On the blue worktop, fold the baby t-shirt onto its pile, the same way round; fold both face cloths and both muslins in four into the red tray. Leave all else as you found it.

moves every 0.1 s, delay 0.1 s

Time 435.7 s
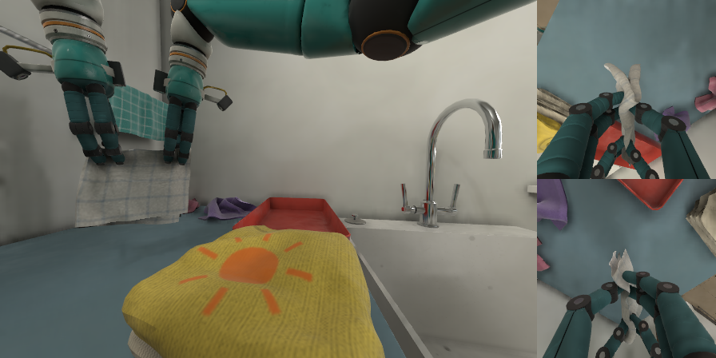C503 R457492330480598506544514411000t500491645i512503645m488503646e529458293 L437493319507598520454485588000t500509645i512493646m488494648e491437264 E497503

R499500500t500527483 B499491448
B500493464
B500497482
hold
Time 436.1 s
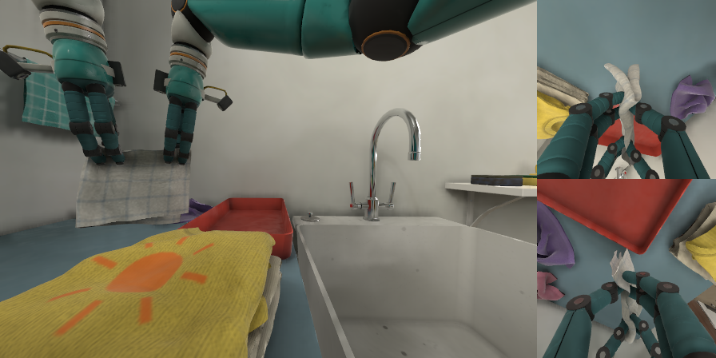C503 R457491330480598506544515411000t500491645i512503645m488503646e531458293 L437493319506598520454485588000t500509645i512493646m488494648e493437264 E497503

hold
hold
hold
hold
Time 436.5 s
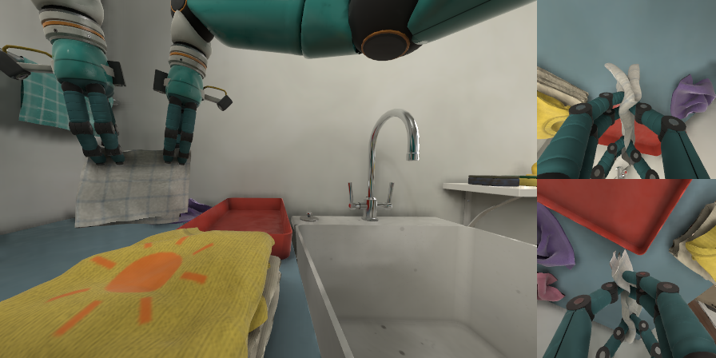C503 R457492330480598506544514411000t500491645i512503645m488503646e532458293 L437493319507598520454485588000t500509645i512493646m488494648e494437264 E497503

hold
hold
hold
hold
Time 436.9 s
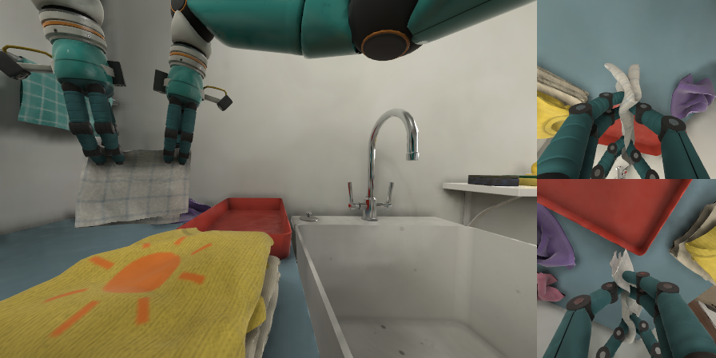C503 R457492330480598506544514411000t500491645i512503645m488503646e532457293 L437493319507598520454485588000t500509645i512493646m488494648e494437264 E497503

hold
R500500500 L500500500
hold
hold
R504499505501501500500 L503499506501501500500
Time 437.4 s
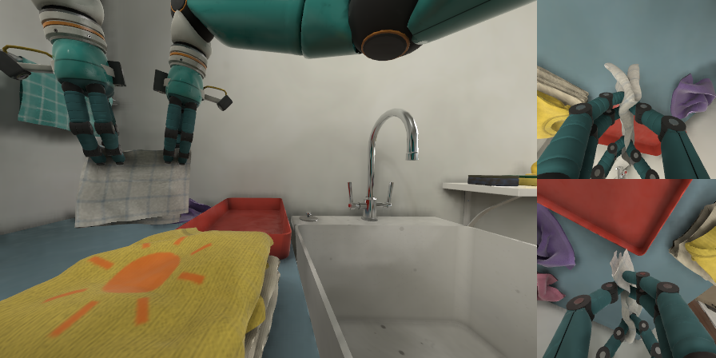C503 R457492330480598506544514411000t500491645i512503645m488503646e532457293 L437493319507598520454485588000t500509645i512493646m488494648e494437264 E497503

R509497510502503501500 L507497513502503501500
R515496516504505502500 L512496520504505502500
R519495521505507502500 L516495525505506502500
R520495522505507502500 L517494528506506502500
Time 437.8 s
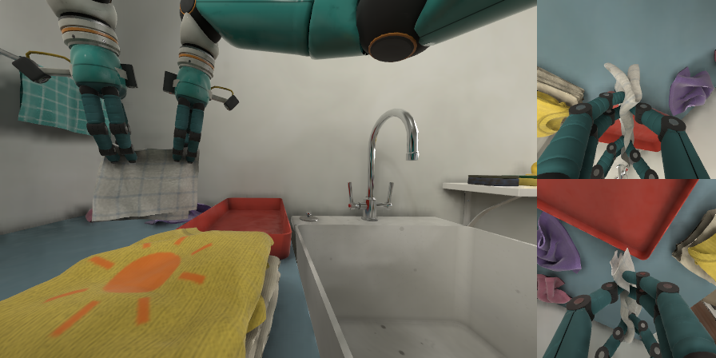C503 R461490335479597512539519410000t500491645i512503645m488502646e537457294 L441492326506597523459481589000t500509645i512493646m488494648e494438264 E497503

R520495523506507502500 L516495528506506502500e501502500
R520496523506507502500 L516496528506506502500e500500500
R520497523505507502500 L516496528506506502500
R519498523505507502500 L516497529506506502500
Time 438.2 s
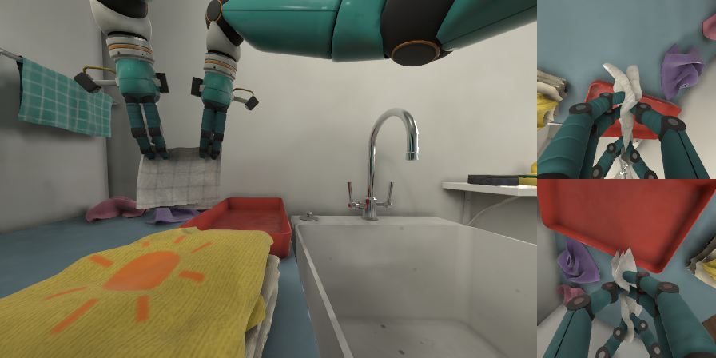C503 R469488344478595521529527408000t500492645i512503645m488502646e543457296 L448490337506595530467474591000t500509645i512493646m488494648e495439264 E497503

R519501523505507502500 L516500529505506502500
R519500523506507501500 L516500529506506501500
R519500523506507501500 L516500529506506501500
R519501523505507501500 L516500528506506501500
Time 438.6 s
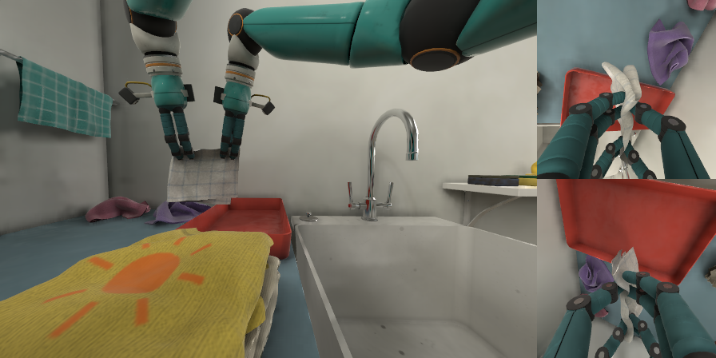C503 R477488354478593530519535408000t500492645i512503645m488502646e549458296 L456489349507593537476466591000t500509645i512493646m488494648e494442266 E497503

R519502523505507501500 L516500528506505501500
R519501524506507501500 L516501529506505501500e493502507
R517501524506506501500 L515502529506506501500
R516501524506507501500 L513501529506506500500
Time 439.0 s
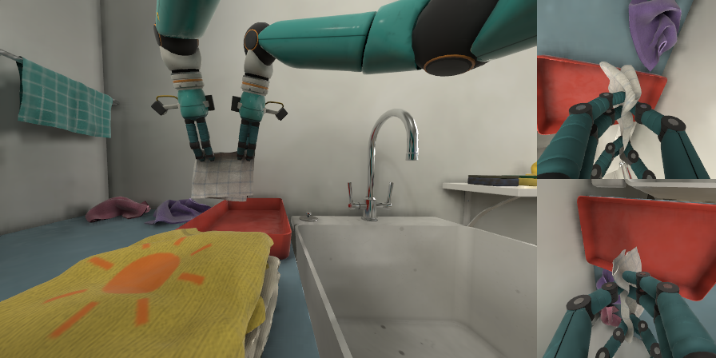C503 R486489364480590540509542410000t500492644i512503645m488502646e553459297 L464490361509590543485458590000t500509645i512493646m488494648e491444270 E497503

R515503524505507500500 L512503529506505500500
R513503525505506500500 L511503530506505501500
R512505525505505500500 L510505530505504501500
R511508526505504500500 L508507530505503500500
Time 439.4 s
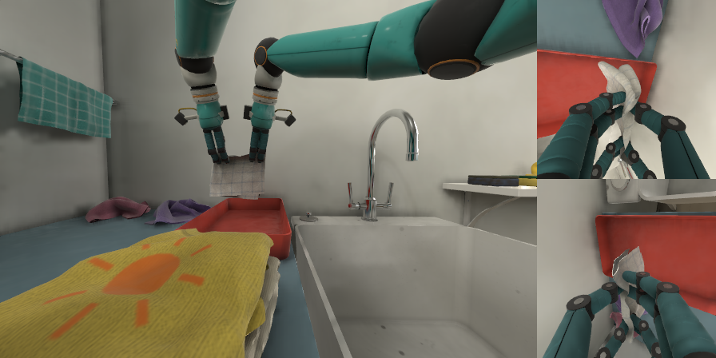C503 R493490377484586549499550413000t500492644i512503645m488502646e553461297 L471491376513586550493450587000t500509645i512493646m488494648e485449276 E497503

R509511526505504500500 L507510530506503500500
R508513527505504500500 L506514530506503500500
R507514526505503500500 L505515529505502500500
R505513522504503500500 L503513524504502500500
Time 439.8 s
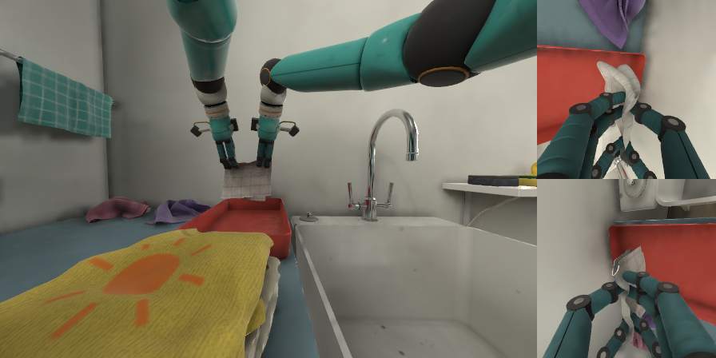C503 R497495388487582556495556417000t500492644i512503645m488502646e548464297 L475496388515582555497444583000t500509645i512493646m488494648e476455283 E497503

R503510516503502500500 L501510518503501500500
R502504508 L499505510
L498501503501500500500
hold
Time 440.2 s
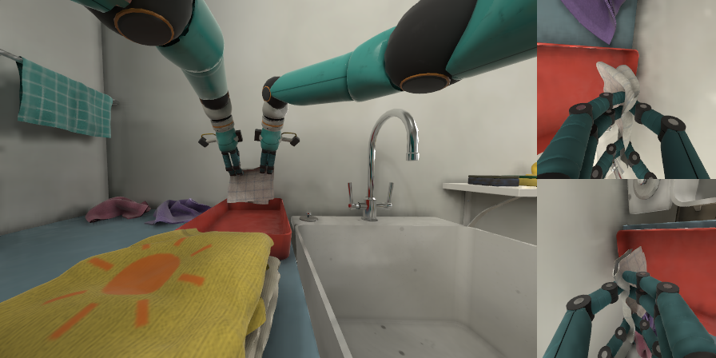C503 R499498394489580559493558419000t500492644i512503645m488502646e545465297 L477500395516580558499442581000t500509645i512493646m488494648e471458286 E497503

R500500500
hold
hold
hold
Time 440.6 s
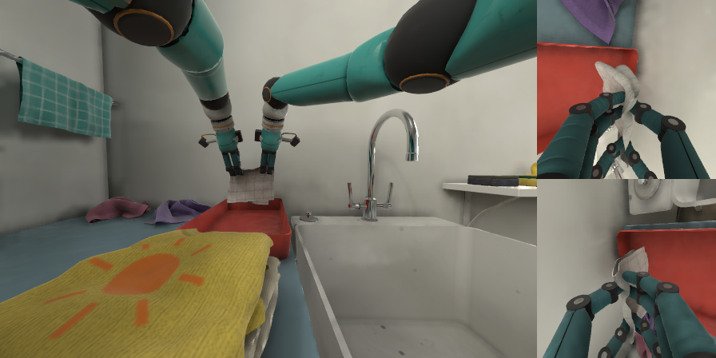C503 R499498394489580559493559419000t500492644i512503645m488502646e545465297 L477500395517580558499441581000t500509645i512493646m488494648e471458286 E497503

hold
hold
hold
hold
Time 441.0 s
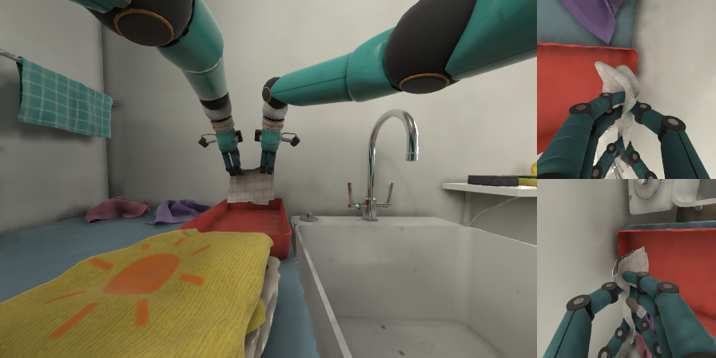C503 R499498394489580559493559419000t500492644i512503645m488502646e545465297 L477500395517580558499441581000t500509645i512493646m488494648e471458286 E497503

hold
R500504501 L497504502
R500510502 L497510503
R499515503 L497516504
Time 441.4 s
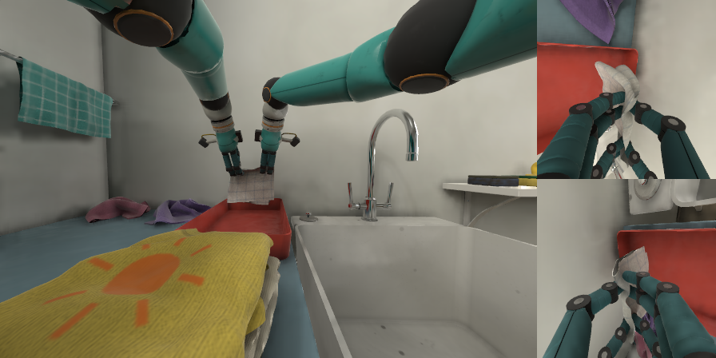C503 R499500394489580559493559419000t500492644i512503645m488502646e544466297 L477501395517580558499441581000t500509645i512493646m488494648e470460287 E497503

R499518502 L497517503
R499518499 L497517501
R500515496 L497515498e506502498
R500513490499500501500e518506504 L498512491
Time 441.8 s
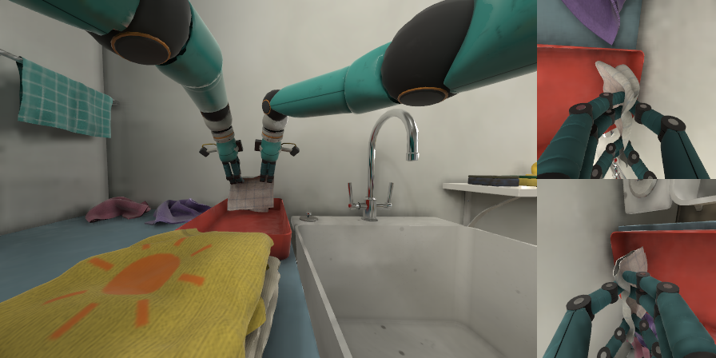C503 R499507395489580559493559419000t500492644i512503645m488502646e546470297 L476508396517580558499441581000t500509645i512493646m488494648e471462287 E497503

R500512484 L498509484499500500500
R500509480499500500500 L498508481
R500509479498500500500 L498508481
R500508480 L498507481499500500500
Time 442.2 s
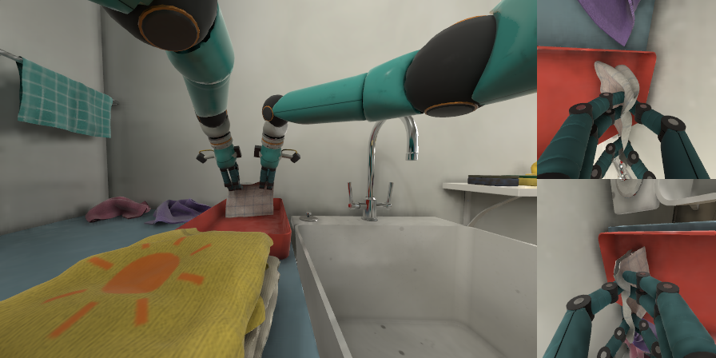C503 R498510389488580559492558419000t500492644i512503645m488502646e553471298 L476512390517580557499442581000t500509645i512493646m488494648e479461283 E497503

R500507480498500500500 L498506481498500500500
R499508481498500500500 L498506482498499501500
R499509482498500500500 L498508483498499501500
R500511483497500500500 L498510484498500500500
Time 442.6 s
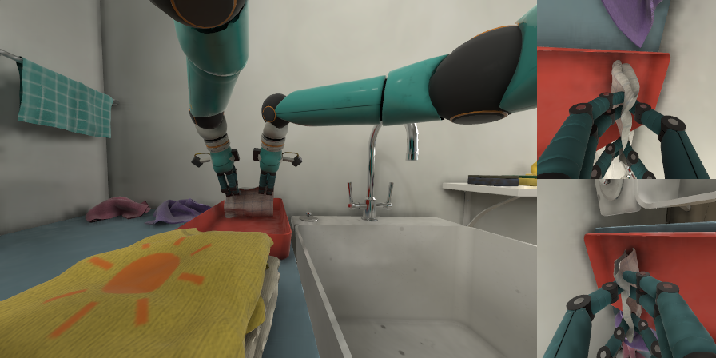C503 R498513381488581557492557418000t500492644i512503645m488502646e561474298 L476515382516581556499443582000t500509645i512493646m488494648e487460278 E497503

R500512484497500500500 L498512485498500500500
R500514485497500500500 L499513486497500500500e506499496
R500515485497500500500 L499513487497500500500
R500515486497500500500 L499514488497500500500
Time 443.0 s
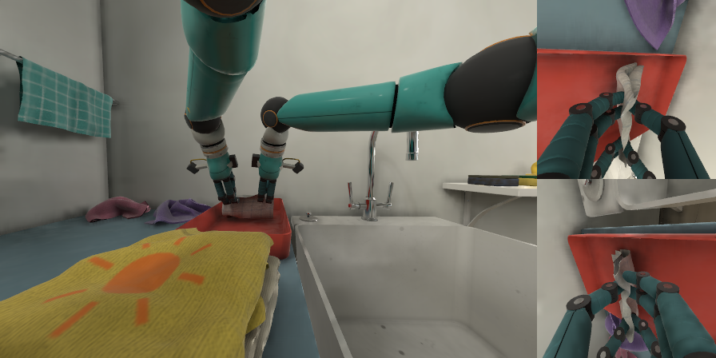C503 R498518375488583555492554416000t500492644i512503645m488502646e565476298 L475520375517583553499446584000t500509645i512493646m488494648e491460275 E497503

R500515487497500500500 L499515489497500500500
R499516488496499500500 L498516490497500500500
R499516489496499500500 L498516490497500501500
R500514491497500500500 L499513492497500501500
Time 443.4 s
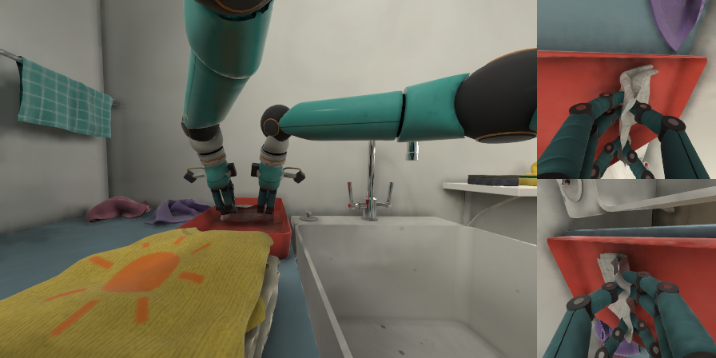C503 R498525370488585551493551414000t500492644i512503645m488502646e567479297 L475526370517585550499450586000t500509645i512493646m488494648e493462274 E497503

R500510493498500500500 L499509495498500500500
R500505496 L499505498
R500502498499500500500
hold
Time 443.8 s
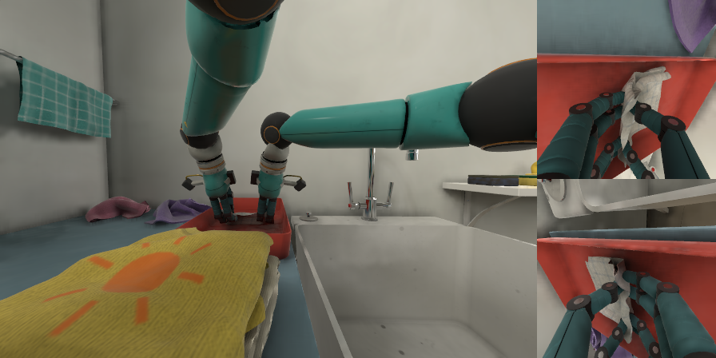C503 R498529367488586549493548413000t500492644i512503645m488502646e568482297 L475530368517587547500452588000t500509645i512493646m488494648e494463273 E497503

hold
R499501498t500523486i500484491m500482489 L498501498t500475484i500517491m500523487
R499501496t500506495i500501498m500500497 L498501497t500493494i500501497m500505495
R500501494t500485500i500521501m500520500 L499501496t500515500i500483501m500483499
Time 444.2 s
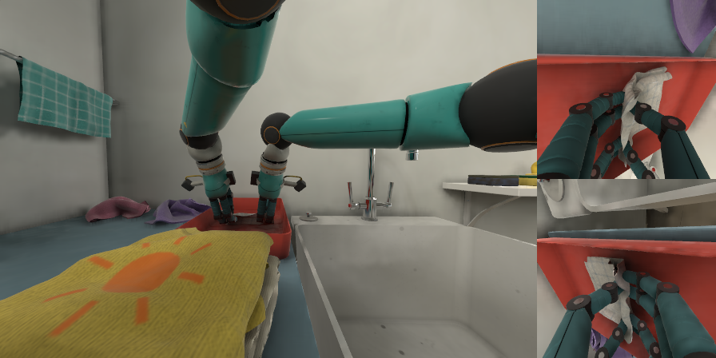C503 R497529366488587548493548413000t500492644i512503645m488503646e568482297 L475531367516587547500452588000t500509645i512493645m488494647e494464273 E497503

R500500494t500477501i500523501m500522500 L500500496t500523500i500477501m500479499
R500500495t500474502i500528501m500528501 L500499496t500526502i500476502m500473500
R499499495t500485502i500516501m500517501e502496500 L500499495t500514501i500487501m500484500
R499498494t500495500i500508500m500509500 L500498495i500495500m500493500
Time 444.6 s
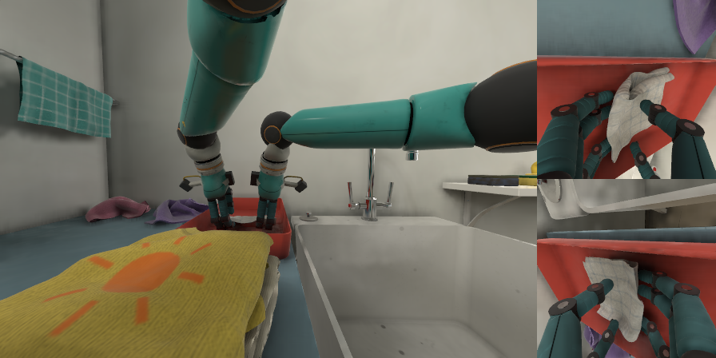C503 R498530365488587548493548412039t500470645i512527646m488526646e569482297 L475531365516587547500452588041t500530645i512472647m488473646e495463272 E497503

R499498493m500502500 L501498494
R499498493t500501500 L500498494t500499500e504495495
R499497493 L500498493e503493496
R500496493 L500497493e503492496
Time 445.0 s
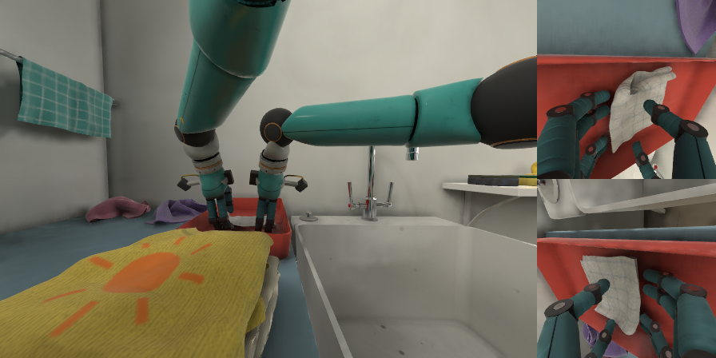C503 R497529362488587548493548412046t500468645i512531646m488531646e570481297 L475530363516587547500452588046t500532646i512469647m488469646e497462270 E497503

R500497492i500499500 L500497492e503492496
R500497492 L500497492e503491495
R499495491 L500494491e503490495
R499494490499500500500 L499494490499500500500e503491495
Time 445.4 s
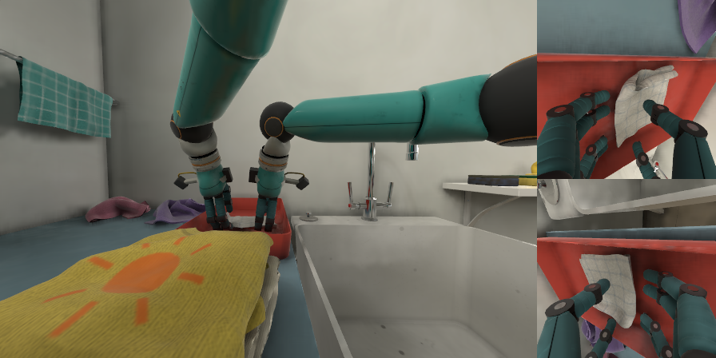C503 R497527358488587548493548413045t500468645i512531646m488531646e572480297 L475528359516586547500452588046t500532646i512469647m488469646e498459268 E497503

R500493490 L500494489e503491495
R500488491499500500500 L500488491499500500500e503489494
R500487492498500500500 L500487491498500500500e502490495
R500492495 L500491495e501494497
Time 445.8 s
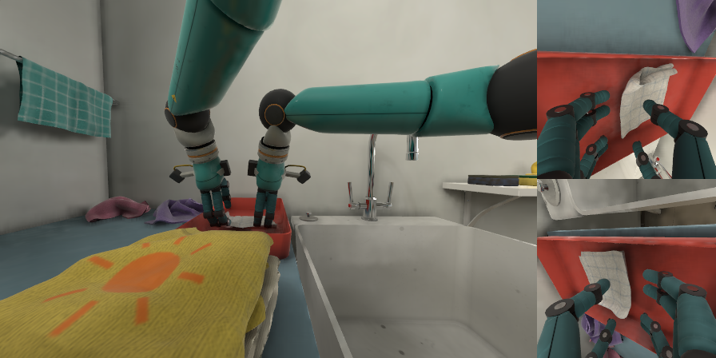C503 R497523354488587547493547412045t500468645i512530646m488531646e573478297 L474524355516587546500453588046t500532646i512469647m488469646e500454265 E497503

R500497498 L500497499e500497499
hold
hold
hold
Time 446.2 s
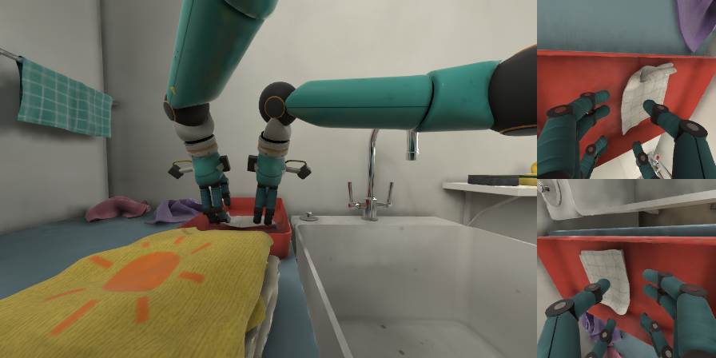C503 R497521353488588546493546411045t500468645i512530646m488531646e573477297 L474523354516588545500454589045t500532646i512469647m488469646e500452265 E497503

hold
R500495501 L500495500
R500489501499500500500 L500489500499500500500
R500482502 L500481501498500500500
R500479502498500500500 L500478503498500500500
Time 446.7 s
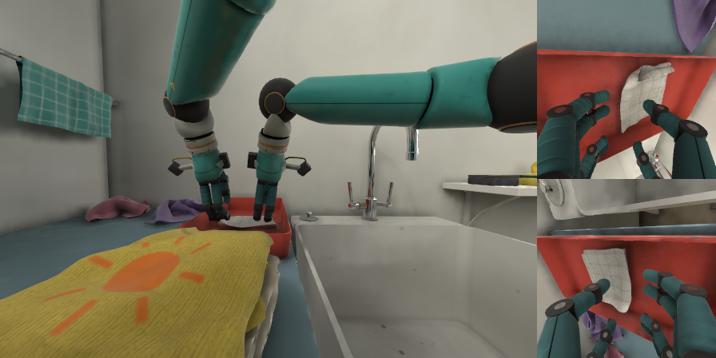C503 R497519353488588546493545411045t500468645i512530646m488531646e573476297 L474521354516588545500455589045t500532646i512469647m488469646e500452264 E497503

R500477504498500500500 L500476505498500500500
R500477506498500500500 L500477505498500500500
R500477508498500500500 L500477508498500500500
R500478510498500500500 L500479510
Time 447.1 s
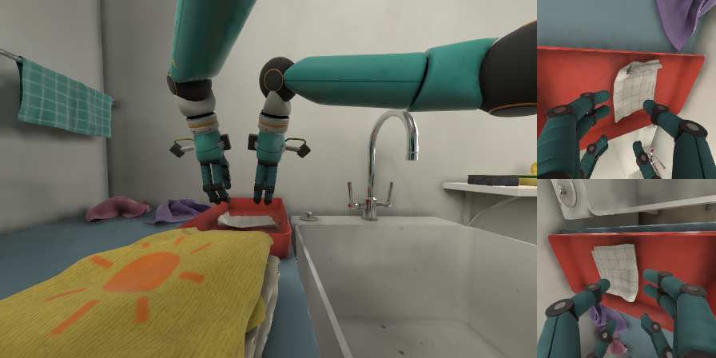C503 R497508355487589543493542410045t500468645i512530646m488531646e570469297 L474510356516589542500458591045t500532646i512469647m488469646e497447266 E497503

R500483510 L499483509499500500500
R500488508 L499488507499500500500e492493505
R500494504 L500494504
R500498501500500500500
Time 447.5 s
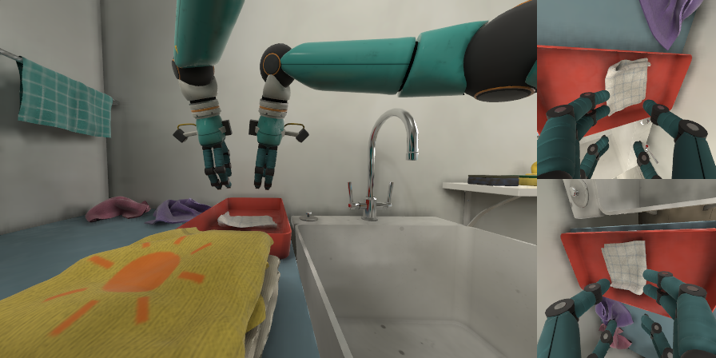C503 R497502359487590541493541409045t500468645i512530646m488531646e568466297 L474503359516590540500459591045t500532646i512469647m488469646e494445268 E497503

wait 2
R500500500
hold
R501498501500502501500t500502500i500499500m500499500 L499498501500501501500t500497500i500502500m500501500
R502495503500505502500t500510498i500493499m500493499 L497494503501504503500t500490498i500507499m500507499
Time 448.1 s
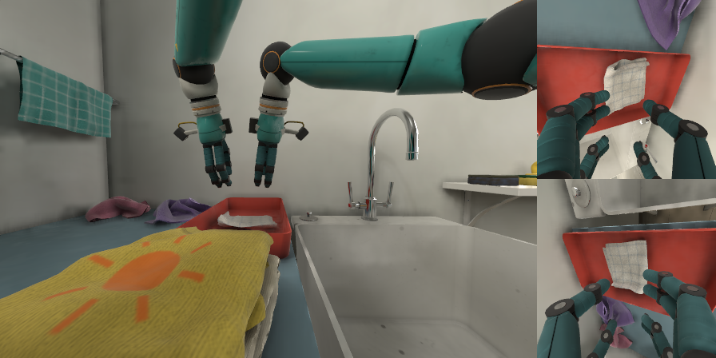C503 R497501359487590541493541409045t500468645i512530646m488531646e568466297 L474503360516590540500459591045t500532646i512469647m488469646e494444268 E497503

R504491505501508504500t500503499i500498500m500498500 L493489504502506505500t500496499i500503500m500502500
R505488507501511507500t500511497i500491498m500492498 L489484505503508507500t500490497i500509498m500509498
R506486508501514508500t500497501i500501501m500501501 L488481506503510508500t500504501i500499501m500499501
R507485508501515508500 L487481506503511508500
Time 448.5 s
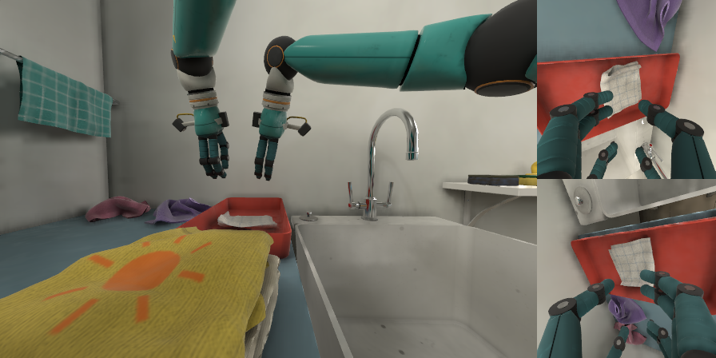C503 R499496362486588545474540412030t500477644i512524645m488525645e569465297 L470496362512590542516456589030t500523644i512476646m488476645e492442269 E497503

R507484507501514508500t500494502 L486482505503510508500i500496501
R507484507501514508500 L486481505503510509500
R507484507501514509500i500501500 L487481505503510509500
R507484507500514509500 L487481505503510509500
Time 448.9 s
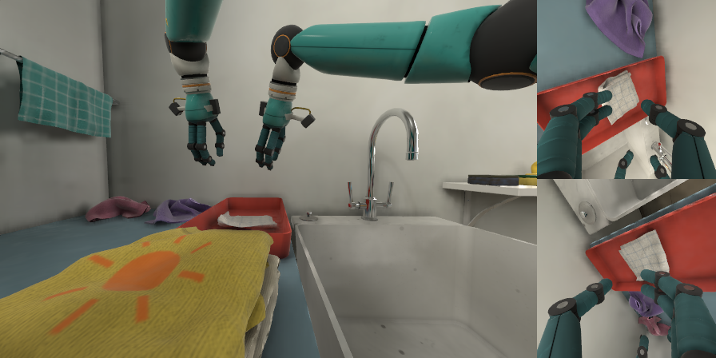C503 R502489365485586549451537421039t500471646i512527647m488528647e570463297 L464488365508589545535456583040t500529645i512472647m488472647e489440270 E497503

R507484507500514509500e503492498 L486481504502510509500e495499504
R507484507501514509500 L486481504502510510500e495500504
R507483507501514509500 L486482504502509510500e494495502
R507485506501514509500 L486483503502509509500e493493502
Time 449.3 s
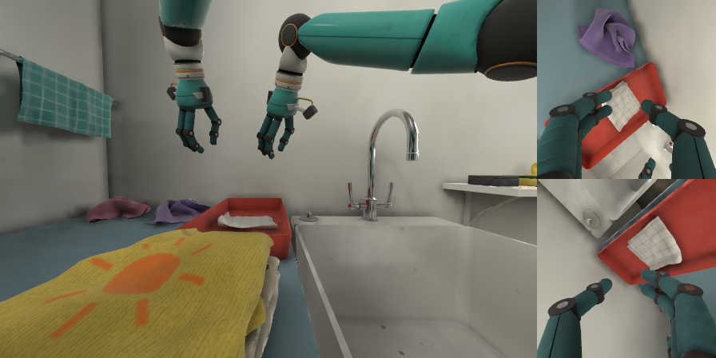C503 R505483368485584552433530432039t500471646i512528647m488528647e571461296 L459481366502588547551459575040t500529645i512472647m488472647e487440271 E497503

R507483506501513510500 L486481502502509509500
R507485506500513510500 L485483502501509510500
R508482506501513510500 L485480502501509511500
R507483505501513510500 L485481501500509510500
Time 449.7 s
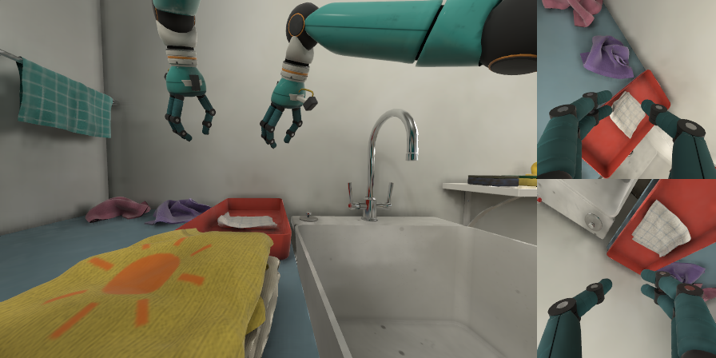C503 R509475370483581557416518450039t500471646i512528647m488528647e573459295 L452472368495587549568467565040t500529645i512472647m488472647e484437272 E497503

R508483505501513510500 L485482501500508510500
R508483505501513510500 L485482501501508510500
R508483505501513510500 L484482500501509510500
R508483504500512511500 L484481499500508510500
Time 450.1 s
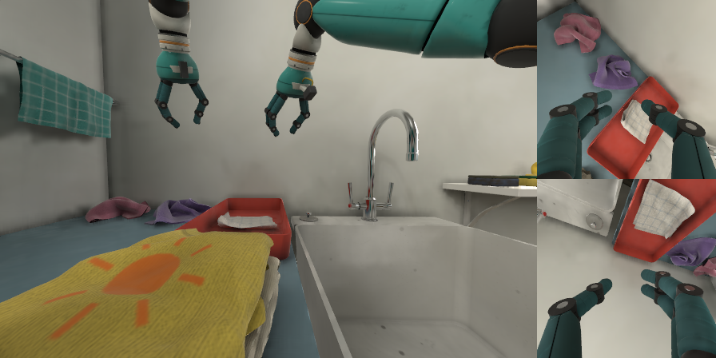C503 R512468373483577561405505468039t500471646i512528647m488528647e574457295 L445464368489585551580477555040t500529645i512472647m488472647e480434273 E497503

R507482504500512511500 L484482499499508511500
R508483504501512511500 L485482499499508511500e492491500
R508483504501512511500 L484482498499507510500
R509483504501512511500 L485481498499507510500
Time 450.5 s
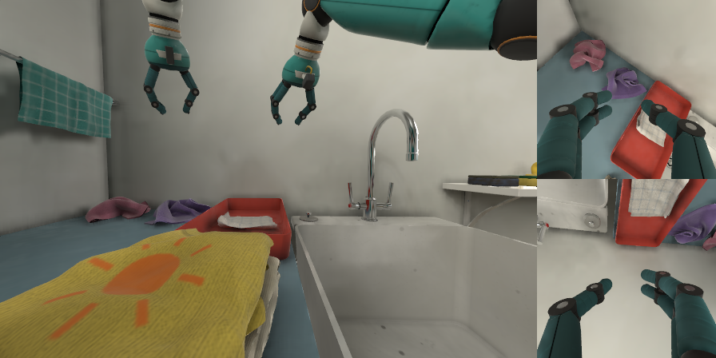C503 R515461374482574565402491483039t500471646i512528647m488528647e575456294 L438457368483584552588490546040t500529645i512472647m488472647e478432273 E497503

R509482503500512511500 L484483498498507511500
R509482503500511512500 L484483498498507511500
R508482503501511513500 L484483498498507510500
R508483503501511512500 L484482497497507510500
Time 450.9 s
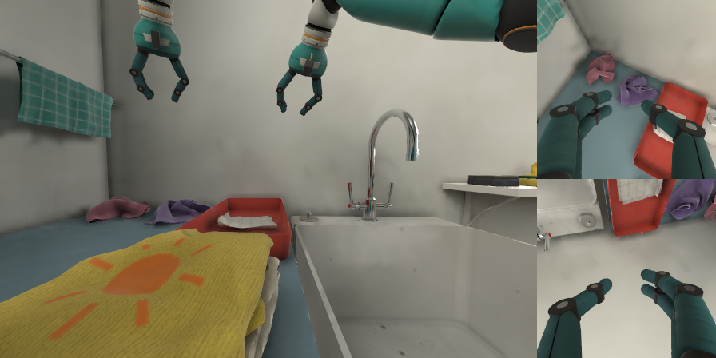C503 R519453376481570569404471503039t500471646i512528647m488528647e576454294 L430448367474581552593507535040t500529645i512472647m488472647e474429274 E497503

R508482502500511512500 L484483496497507511500
R509482502500511512500 L483483495497506511500
R510482502501511512500 L484483495497506510500
R510482502501511512500 L484482495497506510500e492491497
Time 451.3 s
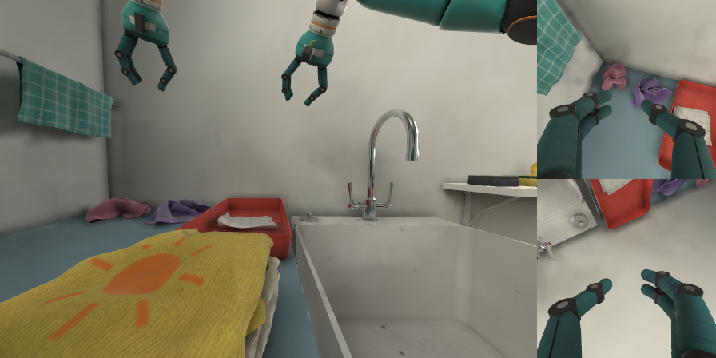C503 R523445377480566572413455518039t500471646i512528647m488528647e577452293 L423440365467579552594523525040t500529645i512472647m488472647e470427274 E497503

R509482501500510513500e505493497 L484483495497506511500
R509482500500510513500 L485483494496506511500
R509483500500510513500 L485483494496506510500
R510481501501510513500 L484482494496505510500
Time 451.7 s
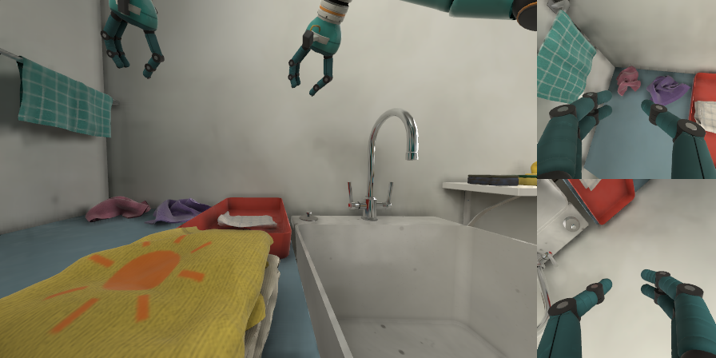C503 R527437377480563575425441529039t500471646i512528647m488528647e579449292 L417433363460576551591537516040t500529645i512472647m488472647e468424274 E497503

R510482501501509513500 L484484494495505510500
R510482500500509513500 L484484493494505511500
R510482500500510514500 L485484492495505511500
R510482499501510514500 L484484491495505510500
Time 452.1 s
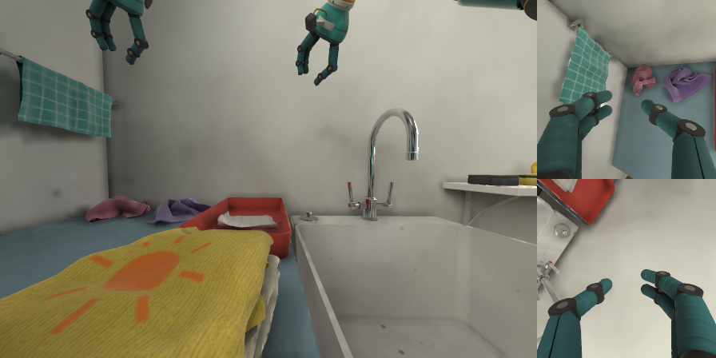C503 R531429377479558579443427538039t500471646i512528647m488528647e580448291 L410426361452573549585552505040t500529645i512472647m488472647e464422273 E497503

R509485499501508512500 L486485492495504509500
R506488500500506509500 L490489494497503507500
R504493500500504505500 L494494496498502504500e499495497
R502497500500502502500 L498497499499501502500
